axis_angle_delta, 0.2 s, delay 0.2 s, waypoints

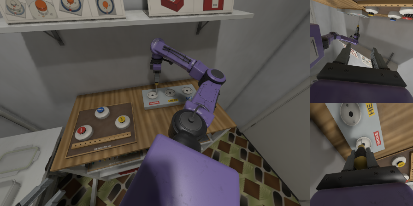R 354 -615 210, 0 0 -100, -44 90 0, 30. L 396 81 194, 0 -100 -6, 100 0 -1, 60. Base. Head -62 49. Camera 86 -69 647, 30 -58 -76, -89 -46 0

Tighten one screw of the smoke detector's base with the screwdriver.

right position: 0.3 -0.1 -0.2; rotation: 0.00 0.00 1.00 48.4; gripper: 2.0
left position: 0.0 0.0 0.0; rotation: 0.80 -0.04 -0.60 0.6
base: 0.0 0.0 0.0
